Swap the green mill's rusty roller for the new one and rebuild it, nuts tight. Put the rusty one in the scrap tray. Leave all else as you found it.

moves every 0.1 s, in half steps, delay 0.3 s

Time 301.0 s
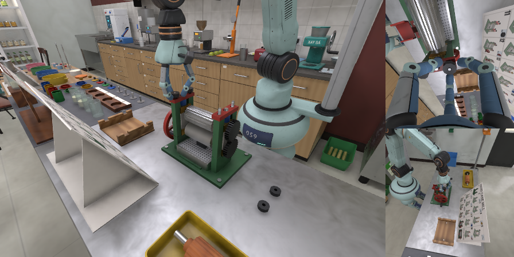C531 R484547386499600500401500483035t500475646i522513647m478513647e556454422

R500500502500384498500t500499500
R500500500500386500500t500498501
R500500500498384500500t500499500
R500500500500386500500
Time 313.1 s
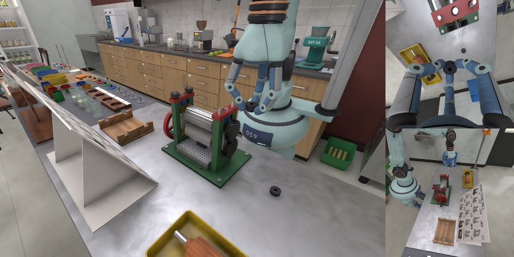C531 R527537343500600500600500506022t500481646i517510646m483510646e565453417

R482500520502470502500
hold
hold
hold
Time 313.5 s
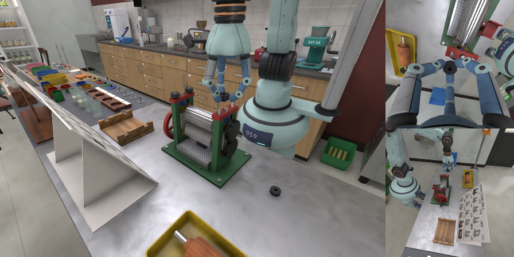C531 R516537356501600500580500561022t500481646i518509646m484510646e566452422

Ri486492493m512492493
hold
hold
R498514502
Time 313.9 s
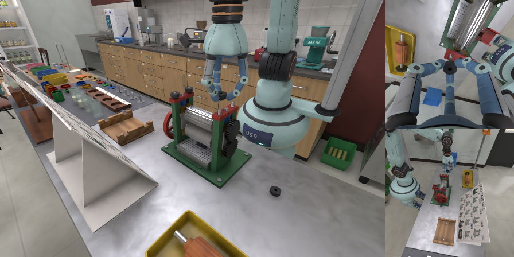C531 R515537356500600500577500564022t500481646i518509646m484510646e566451422

R498526504498500498500
R498526504
R498522502
R500514500
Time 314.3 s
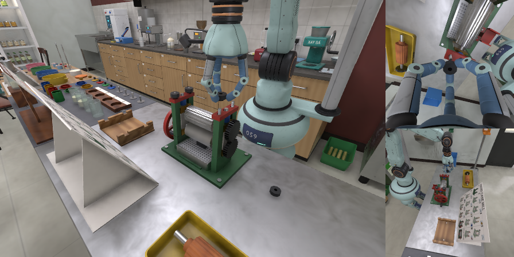C531 R515539357499600500577500564022t500481646i517510646m484510646e565452422

R500508498
R500508500
R500510500
Ri486493494m511492495
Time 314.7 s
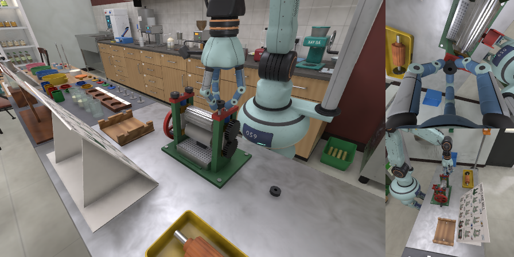C531 R514543357501600500577500564022t500481646i517510646m484510646e565452421

hold
R502508500
hold
hold
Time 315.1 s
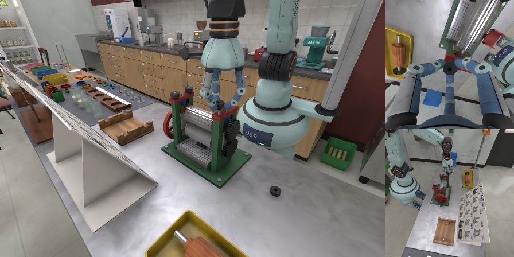C531 R514544357500600500577500564022t500481646i518509646m484509645e564452421

R500496500
R500484500
R500476500
R500474500
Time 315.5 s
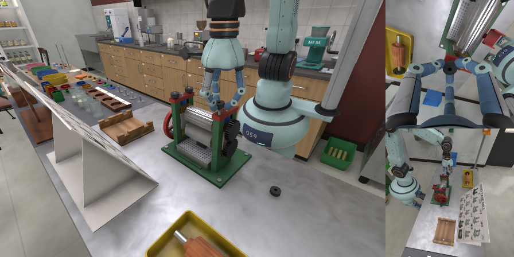C531 R514544357500600499577500564022t500481646i517509646m484509645e564452421

R500484500i488491493m513493494
R500494498
hold
hold
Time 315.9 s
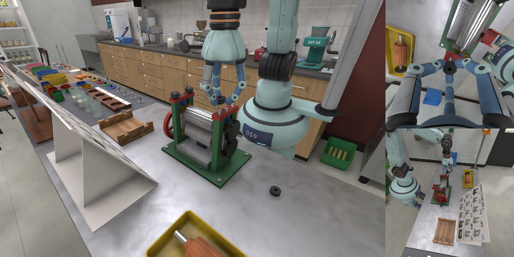C531 R515540357500600500577500564023t500481646i517510646m483509646e565452422

hold
R500506500
R500514500
R500520500500502502500
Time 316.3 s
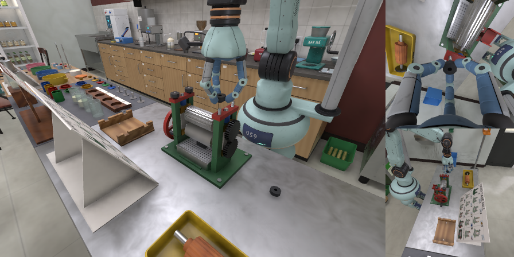C531 R515539357500600500577500564023t500481646i517509646m483509646e565452422

R502520500
R502514500
R500508500
R498508500
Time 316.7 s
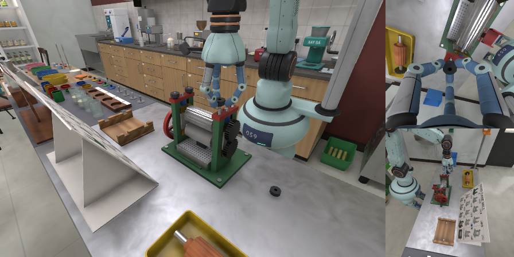C531 R515542357500600500577500564023t500481646i517509646m483509646e565452422

R500508500
R500508500
hold
hold
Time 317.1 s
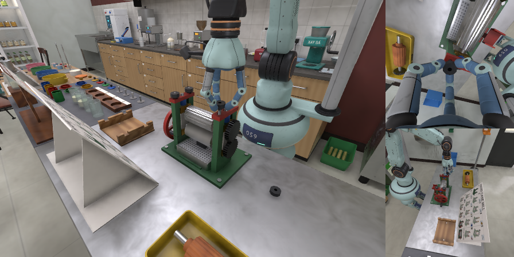C531 R515544357500600500577501564022t500481646i517509646m483509646e565452421

hold
R498506500
R498512500
R500512500
R500508500500508500500
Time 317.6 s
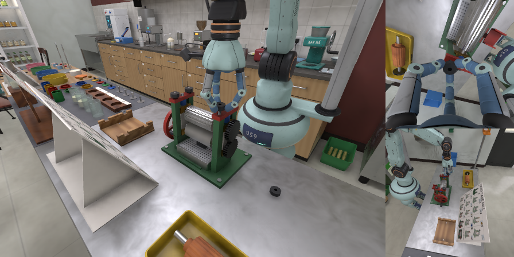C531 R515545357500600500577501564023t500481646i517510646m483510646e565452421

R498504500500548500500
R498502500502594500500
R498502500502614500500
R500504500500622500500
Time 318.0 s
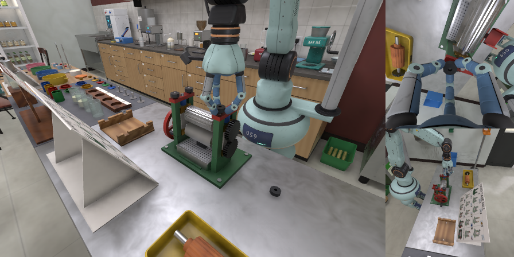C531 R515547357500600500579501562022t500482646i517510646m483510646e564452421

R500502500500622500500
R500502500500620500500
R500502500500620500500t500511495i486493493m511491494
R500502500500620500500
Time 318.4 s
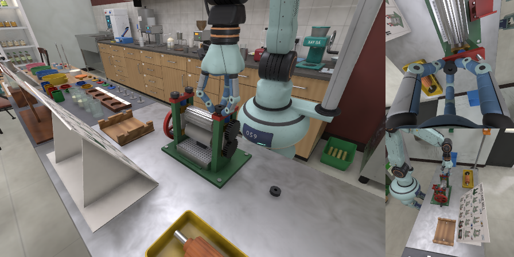C531 R515547357500600500599500488022t500482646i518509646m484510646e564452420

R500502500500618500500
R500502500500618500500
R500502500500620500500
R500502498500620500500
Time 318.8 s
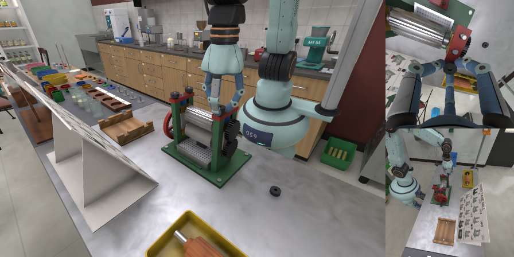C531 R514547357499600500552500414022t500481646i518509646m484510646e564452421

R500502498500620500500
R500502498500618500500
R500502498500620500500
R500502498500620500500
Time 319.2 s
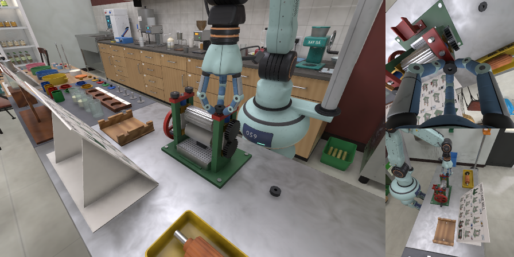C531 R515547357499600500465500406022t500481646i517509646m484509646e564452421

R500502498500620500500
R498502498500620500500
R498500498500620500500
R498500498500618502500
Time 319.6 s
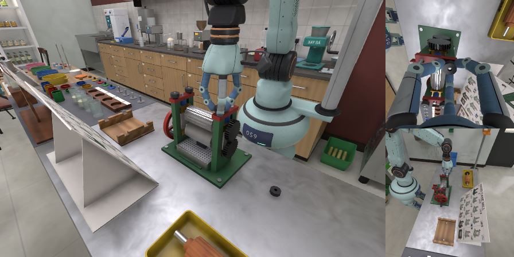C531 R515547357500600500405500468022t500481646i517509646m483509646e564452420

R498502498500620502500
R498500498500618502500
R498500498500618500500
R498500498500618500500t500509497i491494496m510495496
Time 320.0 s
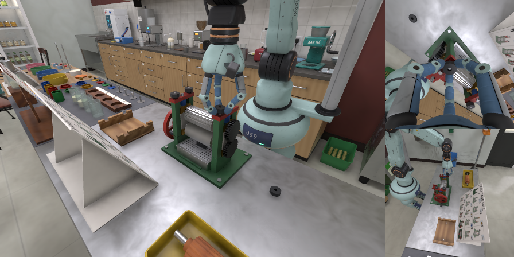C531 R515547357500600500416500555022t500481646i517510646m483509646e564452420

R498500498500620502500t500503499i497498499m503498499
R498500500502610502500t500499500i501500500m499500500
R498502500500568500500t500496500i502501500m497501500
R498502500500526500500t500495500i503502500m496501500
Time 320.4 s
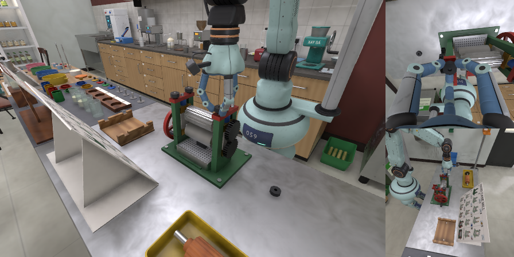C531 R515547357500600500491500600023t500481646i517510646m483509646e564452420

hold
Rt500498500i501501500
R500500500500490500500t500499500i501501500m499501500
R500500500500450500500t500499500
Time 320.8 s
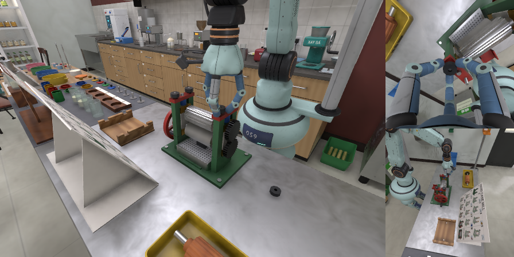C531 R515547357500600500543500590029t500478646i519511646m480511647e564452420

R500500500500406500500i501501500m500501500
R500500500500386500500i501500500
R500498500500382498500
R500500500500382498500
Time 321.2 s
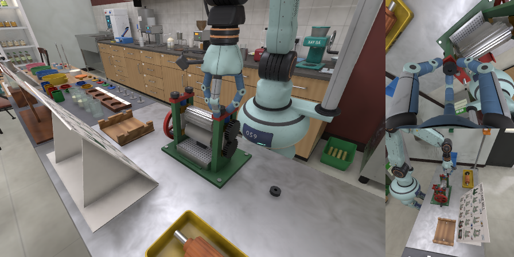C531 R515547357500600500528500596033t500475647i521512646m478512647e564452420

R500500500498380500500
R500500500498380500500
R500500500500382500500
R500500500500382500500
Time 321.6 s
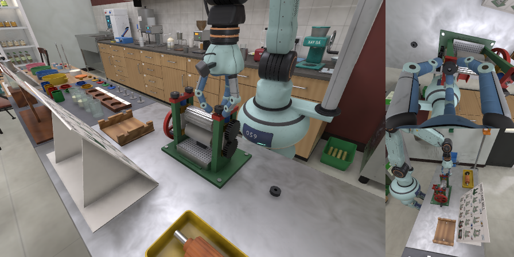C531 R515547357500600500444500583034t500475647i521512646m478512647e564452420

R500500500500384498500
R500500500500382498500
R500500500500382500500
R500500500500380500500
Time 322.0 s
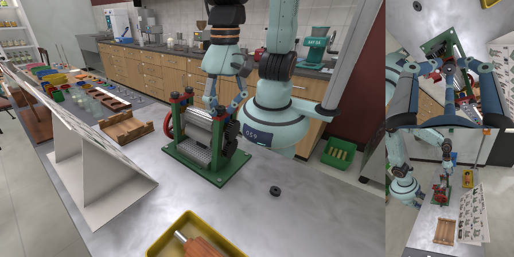C531 R515547357499600500400499507034t500475647i521512646m478512647e564452421

R500500500500382500500
R500500500500380500500
R500500500500380498500t500499500
R500498500500380498500
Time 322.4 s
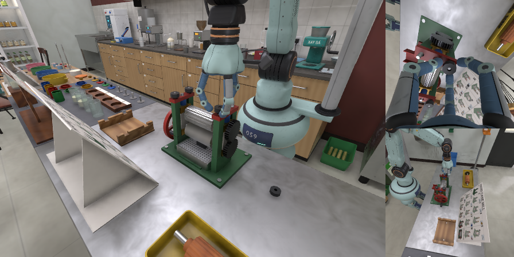C531 R515547357500600500432500427034t500475646i521512646m478512647e564452420

R500500500500380500500
R500500500500382500500
R500500500500382500500
R500500500500380500500
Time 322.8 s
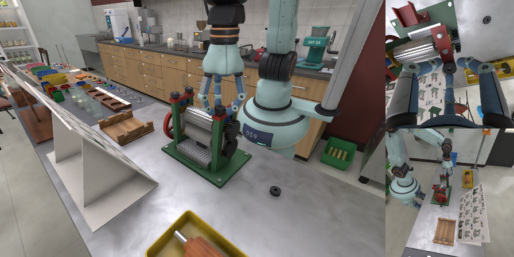C531 R515547357500600500515500401034t500475646i521512646m478512647e564452420

R500500500500382500500t500504500i496498500m505497500
R500500500500384498500
R500500500500388498500t500504500i496498500m505497500
R500500500500428500500t500504500i501500500m505497500
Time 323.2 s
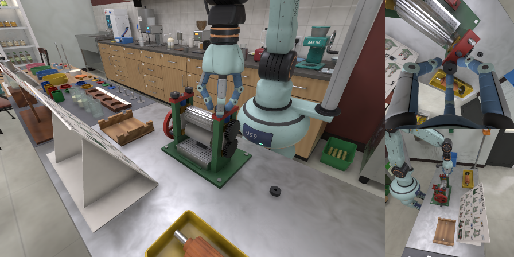C531 R515547357500600500587500451034t500474646i521512646m478512647e564452420

Rt500504500i501500500m501500499
Rt500505500
Rt500503499i494496498m507497497
R500500502500508500500t500506496i489494495m513494494
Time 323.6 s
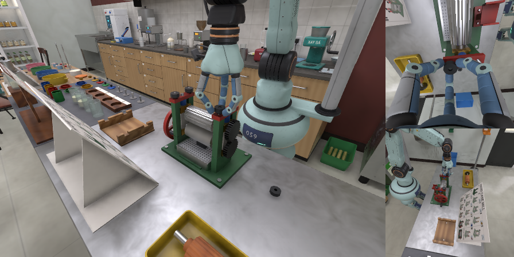C531 R515547357500600500598500522026t500479646i519511647m482509647e564452420

R502500500500550500500t500509495i485491493m517491492
R500500500500594500500i488494494m515492493
R500498502500614500500t500510496i486494494m515492493
R500498502500620500500
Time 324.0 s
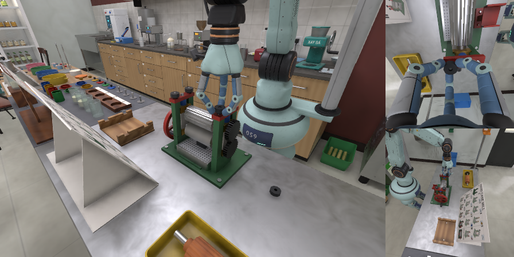C531 R514547357500600500598500521023t500481646i518510646m483509647e564452420

R500500500500620502500
R500500500500620502500
R502498500500618500500
R502498500500618500500
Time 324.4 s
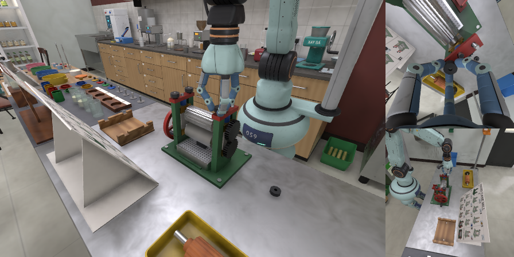C531 R514547357500600500584500446022t500481646i518509646m484508647e564452420

R500500498500620500500
R500500498500618500500
R500498498500620500500
R500500498500620500500
